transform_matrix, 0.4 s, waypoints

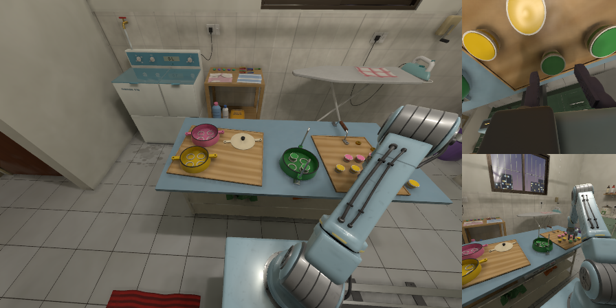R 458 -411 65, 0 0 -100, -28 -96 0, 51. Base. Camera 19 188 674, 67 3 -74, 4 -100 0
matrix: 0.960 -0.279 -0.003 0.458 -0.279 -0.960 0.001 -0.411 -0.004 0.000 -1.000 0.065; gripper: 0.051
base: 0.000 0.000 0.000

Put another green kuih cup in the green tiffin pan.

matrix: 0.960 -0.279 -0.004 0.457 -0.279 -0.960 0.001 -0.413 -0.004 0.000 -1.000 0.037
